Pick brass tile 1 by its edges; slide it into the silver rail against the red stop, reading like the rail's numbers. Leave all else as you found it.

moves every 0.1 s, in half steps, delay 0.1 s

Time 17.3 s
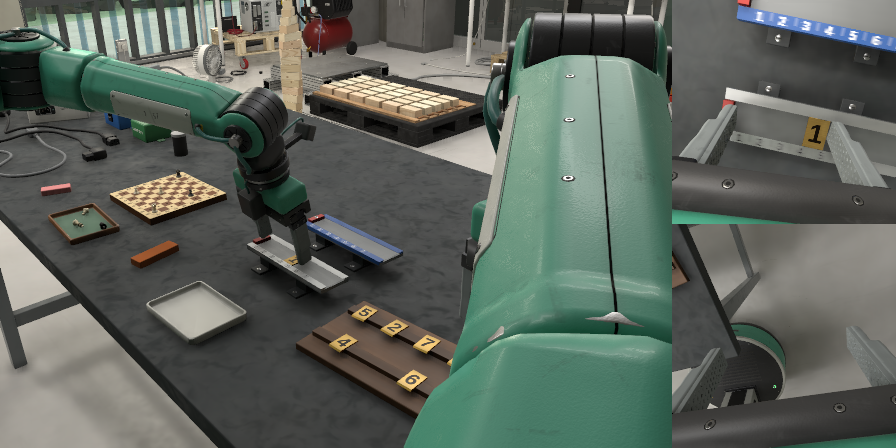C526 R534578340500600500557500418110e500537254 L478617467511596524566511426083e385551487

L477502526
L479502525
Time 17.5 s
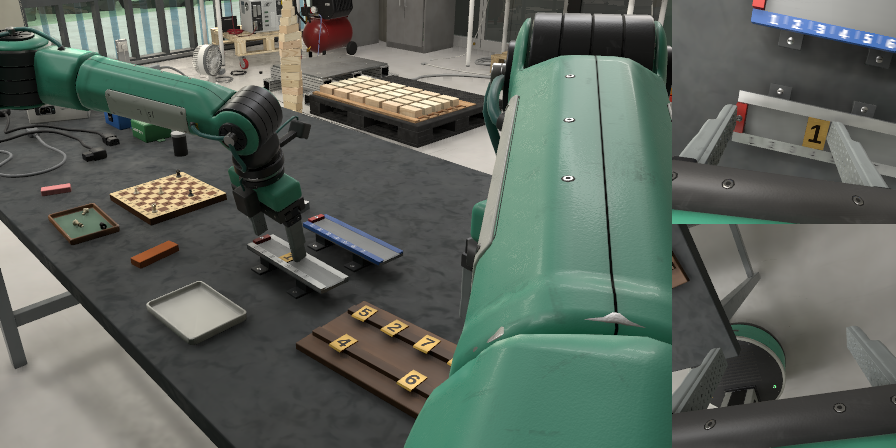C526 R534578340500600500557500418110e500537254 L476617469511596524566511426083e383551488

L479502525
L477502523
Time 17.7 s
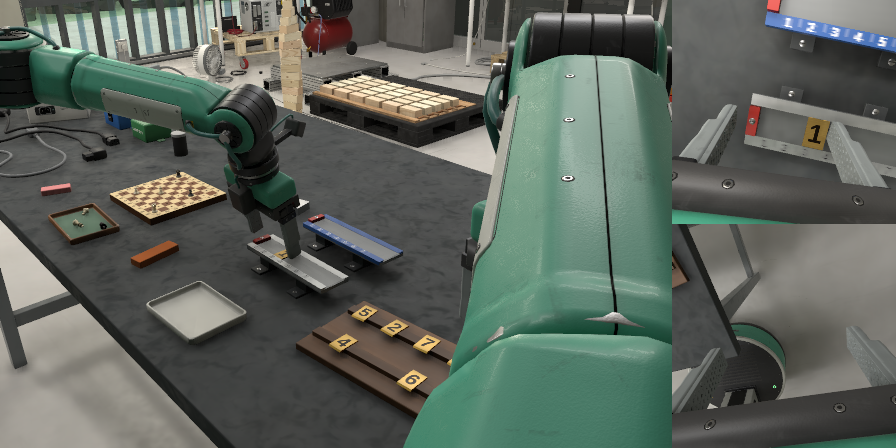C526 R534578340500600500557500418110e500537254 L475617472511596524566511426083e381551489

L477502523
L479502525
